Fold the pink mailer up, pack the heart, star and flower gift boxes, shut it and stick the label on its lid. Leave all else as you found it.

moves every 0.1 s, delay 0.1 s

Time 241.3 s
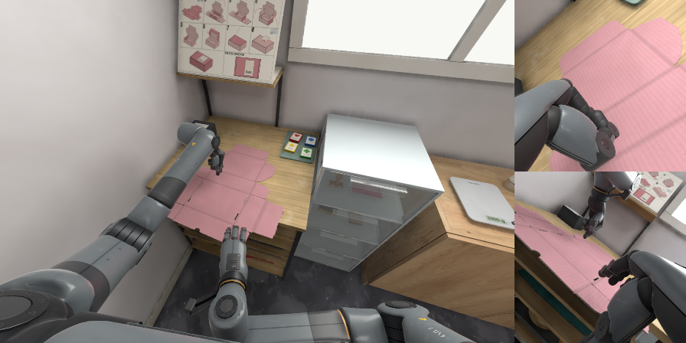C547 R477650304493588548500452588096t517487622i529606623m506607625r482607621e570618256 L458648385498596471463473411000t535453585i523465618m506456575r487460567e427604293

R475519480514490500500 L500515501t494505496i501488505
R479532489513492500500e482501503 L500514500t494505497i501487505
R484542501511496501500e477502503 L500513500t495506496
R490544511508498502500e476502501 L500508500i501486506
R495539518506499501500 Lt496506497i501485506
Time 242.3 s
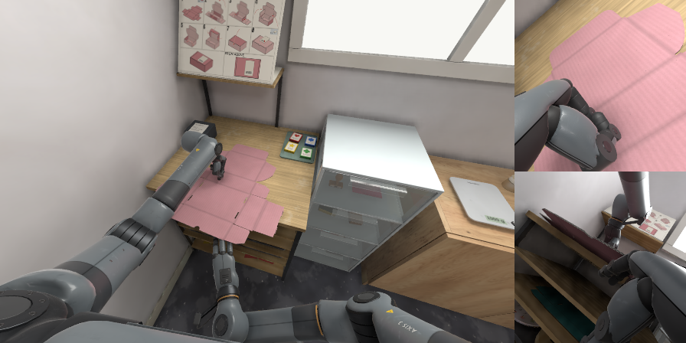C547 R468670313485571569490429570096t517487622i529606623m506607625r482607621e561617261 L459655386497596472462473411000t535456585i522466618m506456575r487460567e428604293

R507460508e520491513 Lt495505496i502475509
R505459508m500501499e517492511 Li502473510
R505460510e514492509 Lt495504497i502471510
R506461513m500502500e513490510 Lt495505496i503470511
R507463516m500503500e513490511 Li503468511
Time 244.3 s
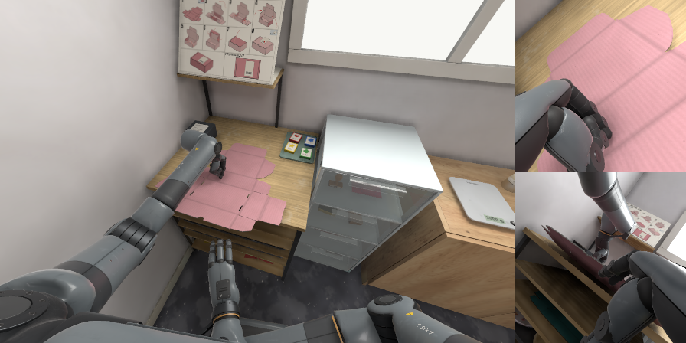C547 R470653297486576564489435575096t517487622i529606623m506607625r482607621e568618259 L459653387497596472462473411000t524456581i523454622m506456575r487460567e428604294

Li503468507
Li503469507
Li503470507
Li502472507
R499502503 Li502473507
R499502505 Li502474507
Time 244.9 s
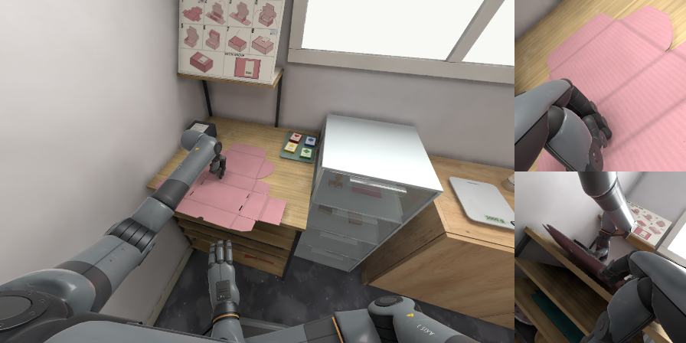C547 R470653297486576563489436576096t517487622i529606623m506607625r482607621e568618259 L459653387497596472462473411000t524456581i523455621m506456575r487460567e428604294

Li502475507
Li502477507
Li502478507
L499511500i502479507
R501500502 L499509499i502480507
R512486504494499503500 L495494495503499495500i502481507
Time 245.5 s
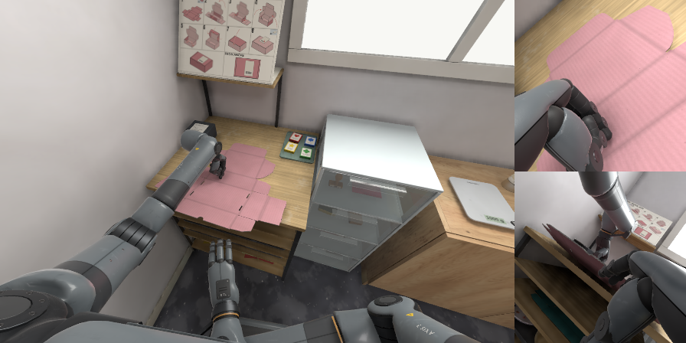C547 R470653298486577563489436576096t517487622i529606623m506607625r482607621e568618258 L459653387497596472462473411000t524456581i523456621m506456575r487460567e428604293

R525469506488499506500 L491477490507498488500i501486506
R532461507486500508500e542484503 L489474486509498485500i501494502
R532461507486500508500 L490480484509499484500i500505499
R532466515487502509500 L491490483509500483500i499506499
R531472525488504509500 L491496484508500483500i500506499
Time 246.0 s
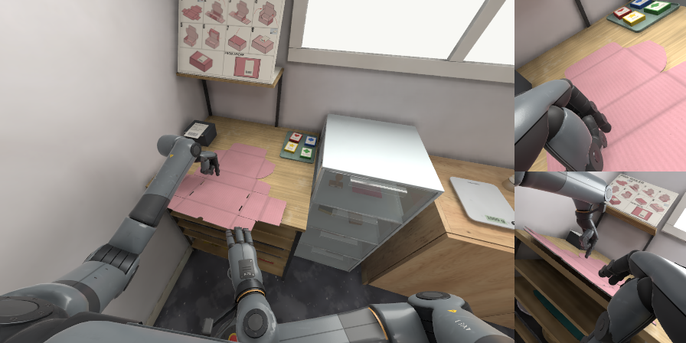C547 R486635301473587542497456590096t517487622i529606623m506607625r482607621e589610258 L455643379524596487460498408000t524456581i524445626m506456575r487460567e419612277

R528482535491507509500e525482501 L491500484507500483500i499507498
R524490542494509509500e517485504 L492501484507500483500i499506498
R521495545495510509500e511490504 L493502484508500483500
R521497546496510508500e507493504 L493503483508500484500
R520499546496510508500e504494505 L493505483508500484500i500502499
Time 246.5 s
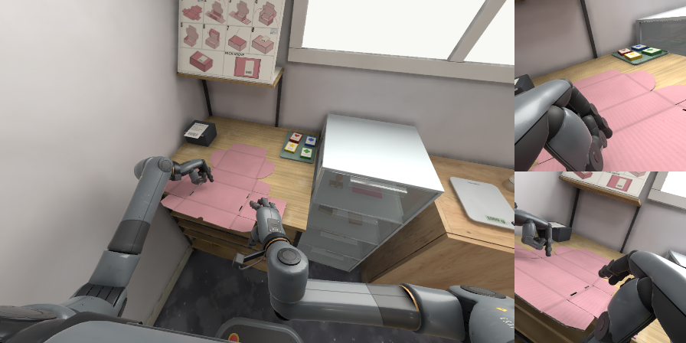C547 R497629321465587535516469594096t517487622i529606623m506607625r482607621e598603259 L452643372550587500463521409000t524456581i524452624m506456575r487460567e418617264

R520499546496510508500e501495507 L493508484507500483500i500501500
R519498546497510508500e499496508 L493512486506500485500
R519499546497510507500e497496509 L494517489505500489500
R519501546496510507500e495496511 L497520493503500493500
R518502546497509507500e494497512 L499522496
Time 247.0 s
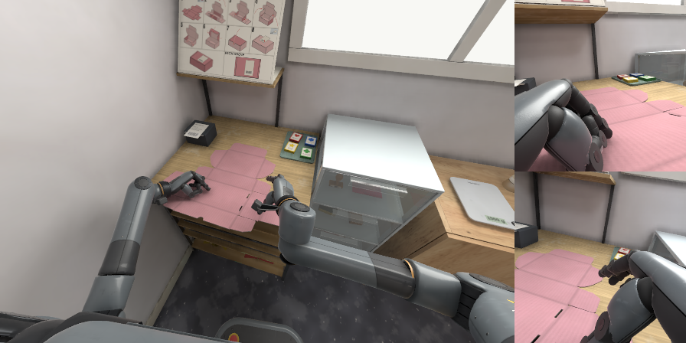C547 R509629349458584535539481590096t517487622i529606623m506607625r482607621e598600264 L449650364570570510472541413000t524456581i524453624m506456575r487460567e422621253

R516506546498507505500e492498513 L500522498
R513511546499505503500e490498515 L500521499
R511517545e487498515 L499517499
R508521543e486499515
R505516530500500500500
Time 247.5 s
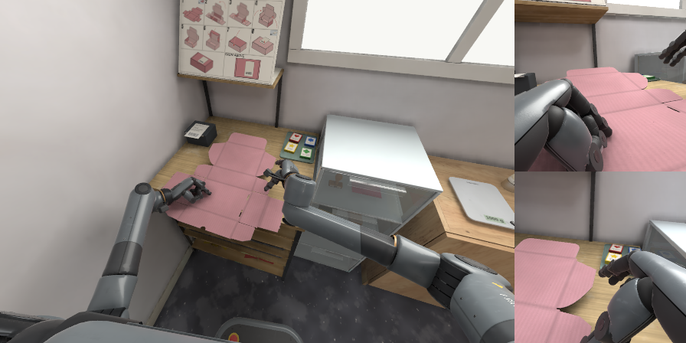C547 R515635374456582537546486587096t517487622i529606623m506607625r482607621e591598274 L448655365572569511473543414000t524456581i524450625m506456575r487460567e422621255

R501508513 Li500504499
L500516501498500502500
Li500504499
hold
R499503503499500500500
Li500505498
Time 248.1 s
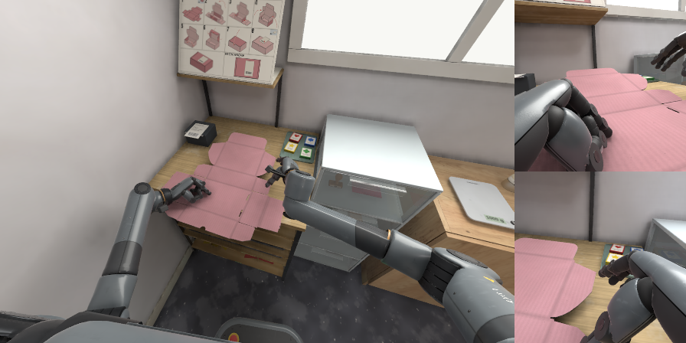C547 R516636376456582537546485587096t517487622i529606623m506607625r482607621e590598275 L448654365572568511473543414000t524456581i524451624m506456575r487460567e422621255

Rt504502501i500502499
Rt530521503i501506497m500507499r500502499
Rt555551492i503523487m500516496r499511496
Rt554577472i503531480m500536485r498523489 Li500506498
Rt520587455i503528478m500535481r497526484
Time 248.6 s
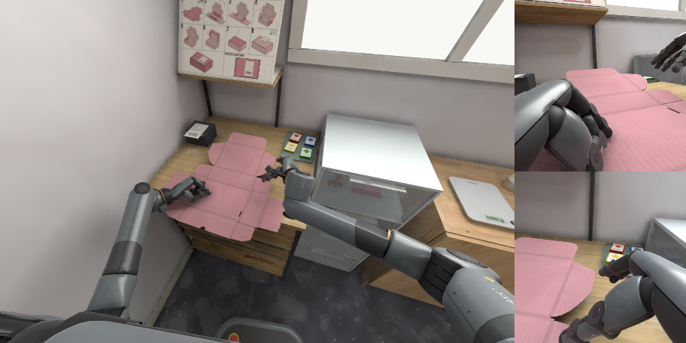C547 R516637376456582537546486587084t563520620i531620617m506620622r481615619e590598275 L448654365572568511473543414000t524456581i524451624m506456575r487460567e422621255

Rt487568460i502514487m500524483r498523482 Li499506498
Rt477538478m500511490 Li499506498
R500503503t488511495m500503497r500504496 Li499507497
Rt496495506i498486512m500483513r501493507
Rt494480513i495452525m500435522r504456521
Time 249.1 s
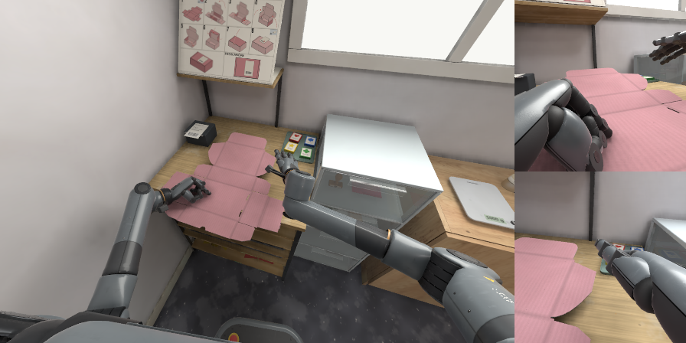C547 R516637376456582537546486587028t563600576i533638603m506651603r479641600e590598275 L449654365572568511472543414000t524456581i524452624m506456575r487460567e422621255

Rt483468512i492422521m500403492r508414503
Rt471458503i493432508m500418457r507414465
Rt470463495i496459498m500460454r504448450
Rt480476495i499485497
Rt488489494m500499493
